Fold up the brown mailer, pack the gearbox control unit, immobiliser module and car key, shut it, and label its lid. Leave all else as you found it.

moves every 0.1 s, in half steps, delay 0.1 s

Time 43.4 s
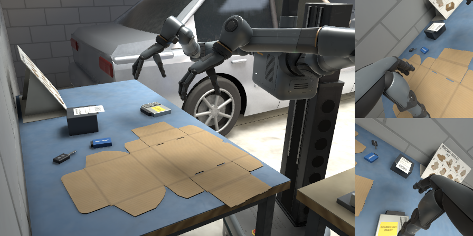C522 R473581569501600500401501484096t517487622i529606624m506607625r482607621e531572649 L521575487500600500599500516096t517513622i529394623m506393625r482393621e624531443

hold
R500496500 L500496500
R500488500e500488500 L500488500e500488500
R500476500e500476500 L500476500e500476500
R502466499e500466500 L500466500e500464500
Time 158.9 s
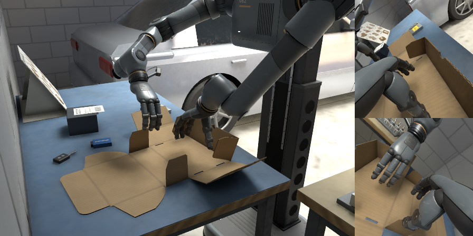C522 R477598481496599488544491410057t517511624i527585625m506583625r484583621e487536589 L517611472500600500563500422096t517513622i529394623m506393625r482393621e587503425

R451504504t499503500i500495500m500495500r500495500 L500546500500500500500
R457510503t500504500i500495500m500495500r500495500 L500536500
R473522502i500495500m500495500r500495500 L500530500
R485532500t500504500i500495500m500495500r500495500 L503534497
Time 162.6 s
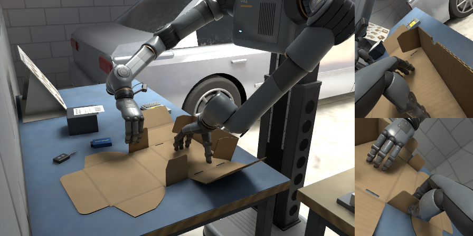C522 R465613482496599488544491411000t517537623i524551624m506553625r487552622e491544582 L517621473497600502563503422096t517514621i529394623m506391624r482393621e588514425

Rr499507502
Rr499507502 Lt501494501m500499501
Rr499507501 Lt501494502
Rt503520492r499507501 Lt501494502m500501502
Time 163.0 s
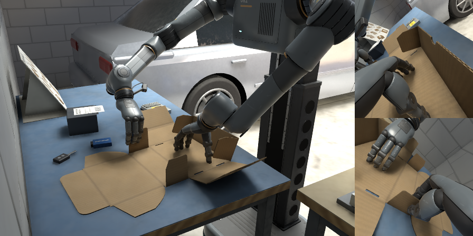C522 R465613482496599488544491411000t517537623i524551624m506553625r486560624e491544582 L517621473497600501563503422096t517513621i529394623m506390624r482393621e588514426

hold
Lt501493501m500501502
Lt501494501m500502502
hold
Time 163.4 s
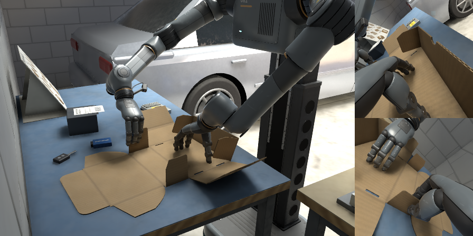C522 R465613482496599488544491411000t517538623i524551624m506553625r486566625e491544582 L517621473497600502563503422096t517513621i529394623m506390624r482393621e588514426

Lt500495500m500503502
Lt500495501
Lt500494501m500504502
Lm500505503
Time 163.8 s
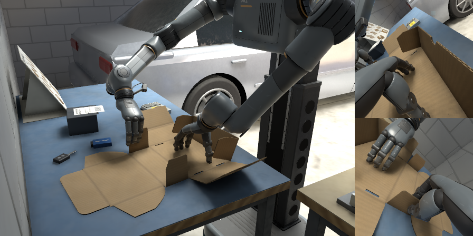C522 R465613482496599488544491411000t517538623i524551624m506553625r486566625e491544582 L517621473497600502563503422096t517514621i529394623m506390624r482393621e588514426

hold
Lm500505503
Lm500506503
hold
Lm500507503
Lm500507502
hold
Lm500508502
Lt500494502
hold
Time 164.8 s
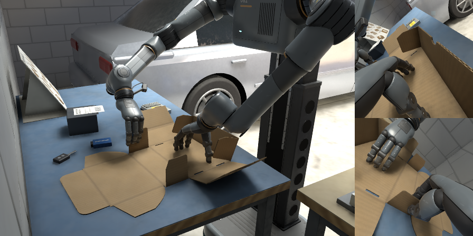C522 R465613483496599488544491411000t517538623i524551624m506553625r486566625e491544582 L517621473497600501563503422096t517513621i529394623m506391624r482393621e588514426

Lm500509503
hold
Lt500494501
hold
R495502497
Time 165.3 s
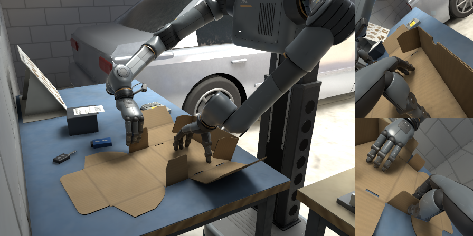C522 R465613483496599488544491411000t517538623i524551625m506553625r486566625e491544582 L517621473497600502563503422096t517514621i529394623m506392624r482393621e588514426

R498498501501500502500 Lt500494501
R504492505499498502500 Lt500494502m500510504
R511486509497496505500
R517484514497496505500
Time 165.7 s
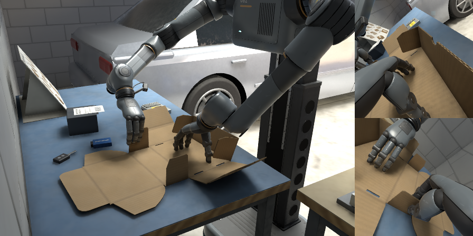C522 R466612483494599487545491411000t517538623i524551625m506553625r486566625e490543584 L517621473497600502562503422096t517513621i529394623m506392624r482393621e588514426

R522484518497496505500
R527486521497496505500 Lt500494501
R532490524497496505500
R535496525497496505500 Lt499494501
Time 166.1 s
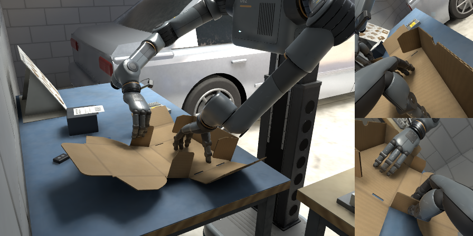C522 R470609486489598484548491413000t516538623i524551625m506553625r486566625e489542592 L517621473497600502562504422096t517514621i529394623m506393625r482393621e589514425

R535502527497494505500
R535508527497494505500
R535514525497496505500
R535520525497496503500 Lm500510502
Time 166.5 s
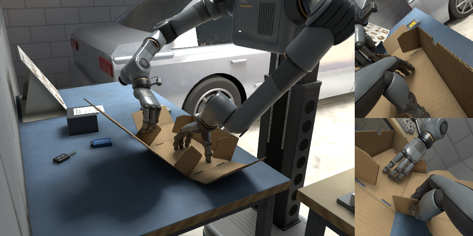C522 R477607491484597480551491415000t515538623i524551625m506553625r486566625e490540600 L517621473497600502562504422096t517513621i529394623m506392625r482393621e588514426

R530524524497494503500
R525526522497494505500
R520528517497496505500
R514524512496498507500
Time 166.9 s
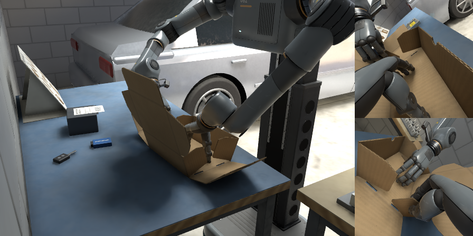C522 R483610495479595476555491417000t514538623i524551625m506553625r486566625e492541606 L517621473497600502562503422096t517513621i529394623m506392624r482393621e588514426

R508518506496498507500
R503514503497500505500
hold
Lm500511503
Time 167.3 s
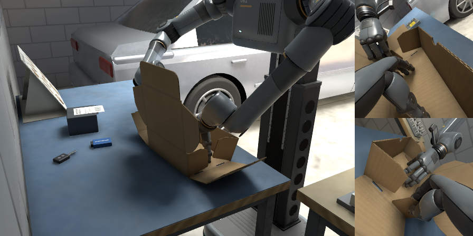C522 R485611496473592472556491418000t514538623i524551625m506553625r486566625e493542609 L517621473497600502562503422096t517513621i529394623m506392624r482393621e588514426

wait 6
Lt500495501
hold
Lm500511504
hold
Lm500512504
hold
